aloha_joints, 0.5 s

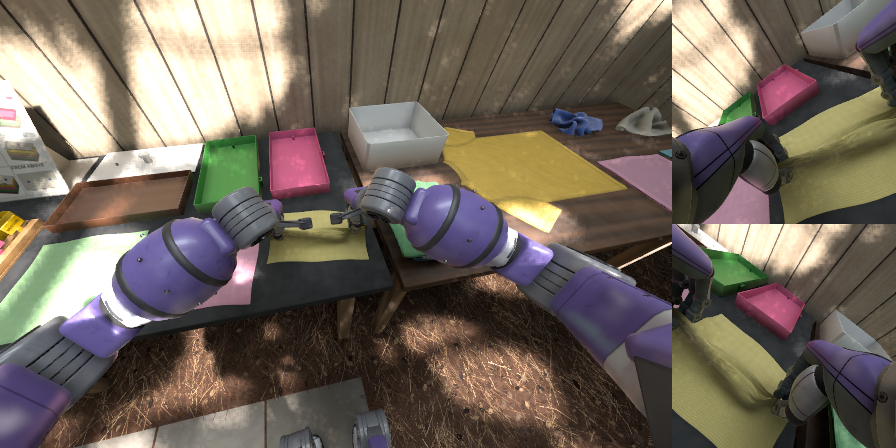R joints 64 40 -50 119 22 -85 56, 505 -131 46, 2 0 -100, 100 0 2, 2, tips 15 30 124, 21 45 124, 5 48 125, -12 47 122. L joints 69 28 -58 114 17 -91 61, 508 50 45, 2 0 -100, -100 0 -2, 2, tips 15 -43 121, 21 -58 124, 4 -61 124, -13 -58 122. Torso joints 408. Base. Camera 169 -16 482, 61 -13 -78, -21 -98 0
[1.211, 0.483, -1.021, 1.989, 0.292, -1.592, 1.071, 0.02, 0.015, -0.043, 0.121, 0.021, -0.058, 0.124, 0.004, -0.061, 0.124, -0.013, -0.058, 0.122, 1.110, 0.695, -0.872, 2.077, 0.390, -1.491, 0.975, 0.02, 0.015, 0.030, 0.124, 0.021, 0.045, 0.124, 0.005, 0.048, 0.125, -0.012, 0.047, 0.122, 0.408, 0.000, 0.000, 0.000]

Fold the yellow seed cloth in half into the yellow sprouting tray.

[1.224, 0.479, -1.008, 2.005, 0.308, -1.619, 1.065, 0.00, 0.016, -0.044, 0.121, 0.021, -0.057, 0.124, 0.004, -0.061, 0.124, -0.013, -0.059, 0.122, 1.126, 0.694, -0.860, 2.091, 0.409, -1.518, 0.970, 0.00, 0.016, 0.039, 0.122, 0.020, 0.040, 0.122, 0.005, 0.045, 0.124, -0.012, 0.047, 0.122, 0.408, 0.000, 0.000, 0.000]
